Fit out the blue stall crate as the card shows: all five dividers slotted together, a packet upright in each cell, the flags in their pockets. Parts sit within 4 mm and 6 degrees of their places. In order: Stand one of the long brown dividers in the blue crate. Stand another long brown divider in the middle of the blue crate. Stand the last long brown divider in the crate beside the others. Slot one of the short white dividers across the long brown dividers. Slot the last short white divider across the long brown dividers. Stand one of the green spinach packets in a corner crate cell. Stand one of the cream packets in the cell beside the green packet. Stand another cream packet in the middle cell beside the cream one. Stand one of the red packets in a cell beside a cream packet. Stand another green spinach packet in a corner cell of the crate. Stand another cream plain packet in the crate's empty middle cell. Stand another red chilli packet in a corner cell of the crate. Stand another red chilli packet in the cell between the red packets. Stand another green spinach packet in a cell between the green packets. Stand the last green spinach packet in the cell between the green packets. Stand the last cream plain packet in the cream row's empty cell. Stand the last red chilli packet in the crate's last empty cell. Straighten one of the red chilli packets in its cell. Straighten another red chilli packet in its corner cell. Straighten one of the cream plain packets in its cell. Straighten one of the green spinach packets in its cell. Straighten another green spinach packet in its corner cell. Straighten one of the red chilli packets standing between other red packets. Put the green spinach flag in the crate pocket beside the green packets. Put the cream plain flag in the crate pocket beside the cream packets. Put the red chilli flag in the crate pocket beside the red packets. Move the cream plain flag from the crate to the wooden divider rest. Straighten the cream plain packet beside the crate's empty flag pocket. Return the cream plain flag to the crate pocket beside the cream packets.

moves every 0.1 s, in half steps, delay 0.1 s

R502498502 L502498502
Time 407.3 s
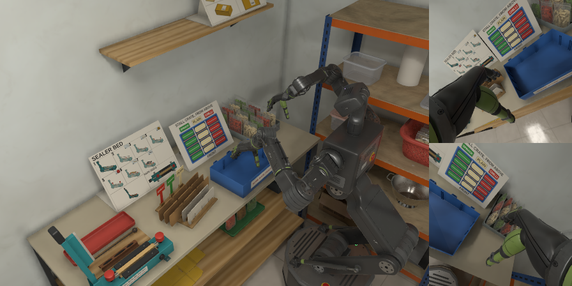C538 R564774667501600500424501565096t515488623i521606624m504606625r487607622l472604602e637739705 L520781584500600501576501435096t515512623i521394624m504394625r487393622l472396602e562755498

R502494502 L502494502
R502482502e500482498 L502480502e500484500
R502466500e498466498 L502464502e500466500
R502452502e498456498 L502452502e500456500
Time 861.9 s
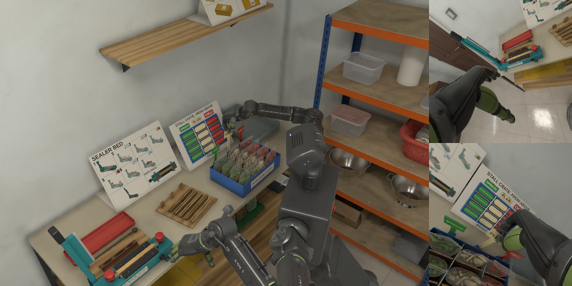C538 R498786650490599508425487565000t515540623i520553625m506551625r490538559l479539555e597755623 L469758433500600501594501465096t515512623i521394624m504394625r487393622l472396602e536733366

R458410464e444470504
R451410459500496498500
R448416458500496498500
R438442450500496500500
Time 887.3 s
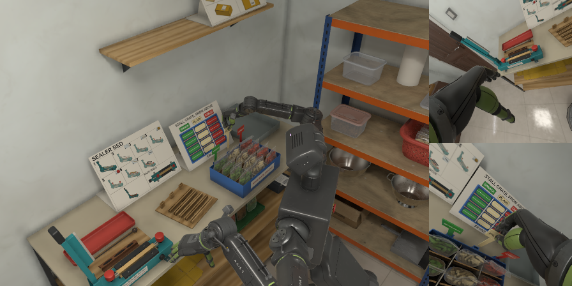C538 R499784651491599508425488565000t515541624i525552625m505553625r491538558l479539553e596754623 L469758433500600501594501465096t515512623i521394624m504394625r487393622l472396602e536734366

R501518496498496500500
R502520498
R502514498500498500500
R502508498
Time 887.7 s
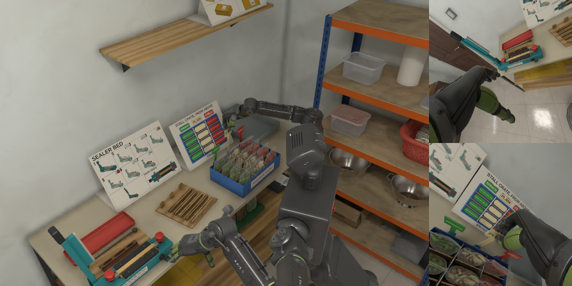C538 R499787650491599507424488564000t515541624i525552625m505553625r491538558l479539553e597754623 L469758433500600501594501465096t515512623i521394624m504394625r487393622l472396602e536734366

R500502498500498500500
hold
hold
hold
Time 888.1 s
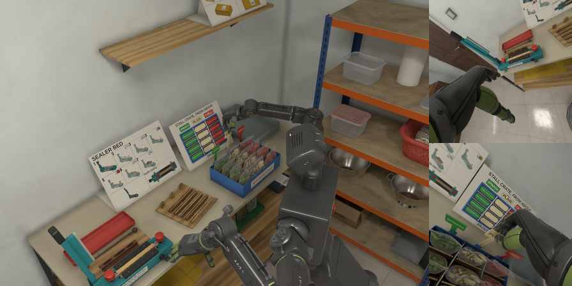C538 R499788650491599507423488563000t515541624i525552625m505553625r491538558l479539553e598755623 L469758433500600501594501465096t515512623i521394624m504394625r487393622l472396602e536734366

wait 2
R502498500
R504500501
R502506502
R502512500
R500510500
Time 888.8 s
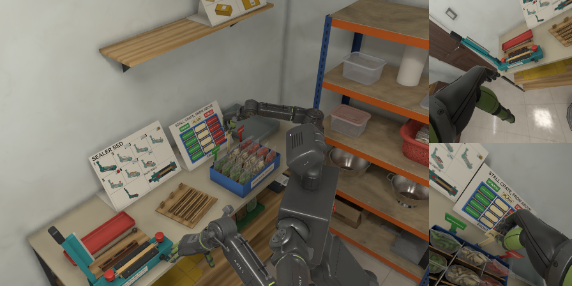C538 R499790650491599507423488563000t515541624i525552625m505553625r491538558l479539553e598755623 L469758433500600501594501465096t515512623i521394624m504394625r487393622l472396602e536734366

R500506500
hold
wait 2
R500496500
R500490500
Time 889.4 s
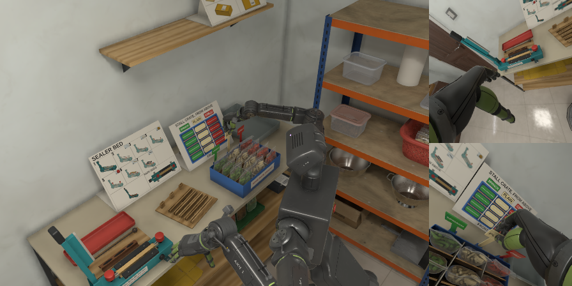C538 R499790650490599507423488563000t515542624i525552625m505553625r491538558l479539553e598755623 L469758433500600501594501465096t515512623i521394624m504394625r487393622l472396602e536734366

R500490500
hold
hold
hold
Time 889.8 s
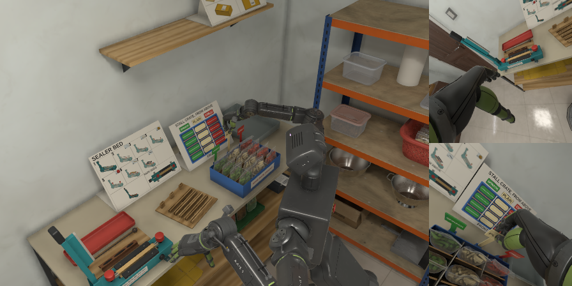C538 R499789650491599507423488563000t515541624i525552625m505553625r491538558l479539553e598755623 L469758433500600501594501465096t515512623i521394624m504394625r487393622l472396602e536734366

hold
R500498498
R500500498
R500506498
R500512498
R500510498
R502508500
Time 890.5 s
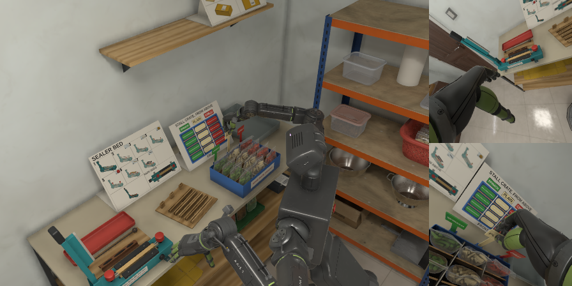C538 R499790650490599507423488563000t515541624i525552625m505553625r491538558l479539553e598755623 L469758433500600501594501465096t515512623i521394624m504394625r487393622l472396602e536734366

hold
R500508500
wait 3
R500504500
R500500500
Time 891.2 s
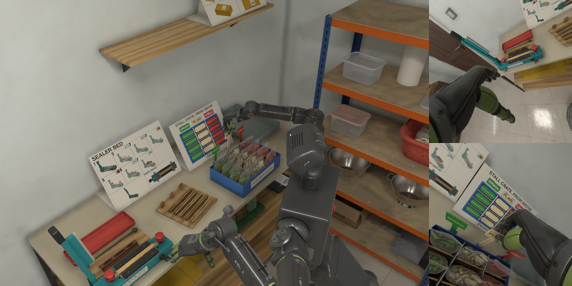C538 R499790650490599507423488563000t515542624i525552625m505553625r491538558l479539553e598755623 L469758433499600501594501465096t515512623i521394624m504394625r487393622l472396602e536734366

R500496502
R500492500
R500492500
R500494498
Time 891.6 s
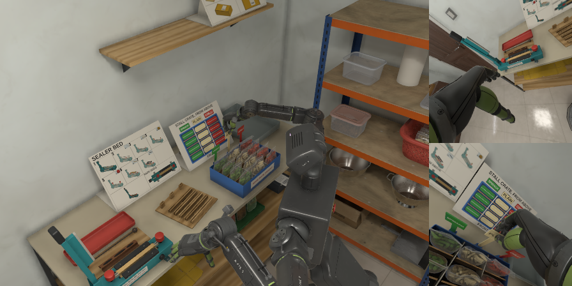C538 R499789650491599507423488563000t515541624i525552625m505553625r491538558l479539553e598755623 L469758433500600501594501465096t515512623i521394624m504394625r487393622l472396602e536734366

hold
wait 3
R498498500
R498500500
R498506500
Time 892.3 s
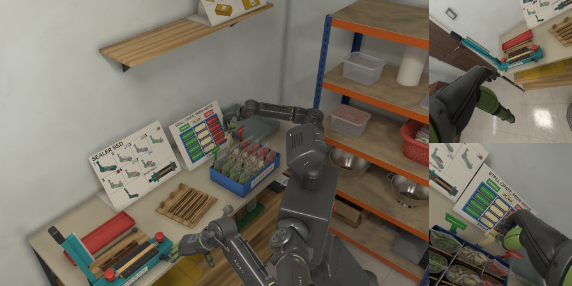C538 R499789650491599507423488563000t515541624i525552625m505553625r491538558l479539553e598755623 L469758433500600501594501465096t515512623i521394624m504394625r487393622l472396602e536734366

R500512500
R500510500
R502506500
hold
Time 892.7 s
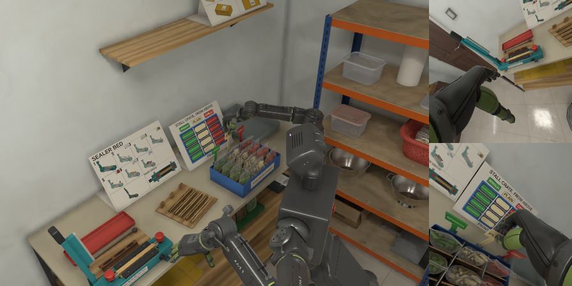C538 R499791650491599507423488563000t515541624i525552625m505553625r491538558l479539553e598755623 L469758433500600501594501465096t515512623i521394624m504394625r487393622l472396602e536734366

hold
hold
R500516498
R500532500
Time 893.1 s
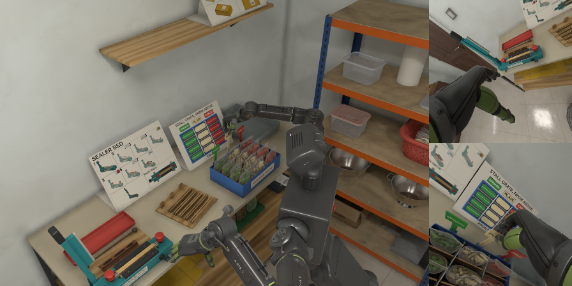C538 R499792650491599507423488563000t515541624i525552625m505553625r491538558l479539553e598755623 L469758433500600501594501465096t515512623i521394624m504394625r487393622l472396602e536734366

R500532500
R500524500
R502514498
hold
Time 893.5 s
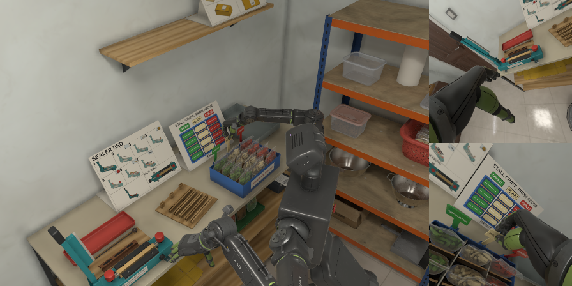C538 R499799650491599507423489563000t515541624i525552625m505553625r491538558l479539553e599756623 L469758433500600501594501465096t515512623i521394624m504394625r487393622l472396602e536734366

hold
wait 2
Rt504525488i496487494m500489494
Rt501506498i499497499m500497499
R500496500t500499500i500502500m500501500
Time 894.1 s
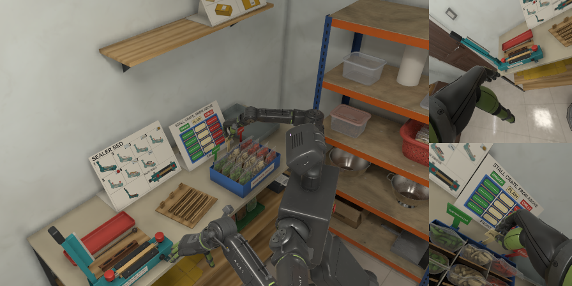C538 R499799650491599507423488563000t515541624i525552625m505554625r491538558l479539553e599756623 L469758433500600501594501465096t515512623i521394624m504394625r487393622l472396602e536734366

Rt500497500i500504500m500503500
Rt500494500i501508500m500507500r500500501l500500501
Rt500489500i500512500m501511500r500501503l500500502
Rt500491500i499508500m501508500r500500503l500501504
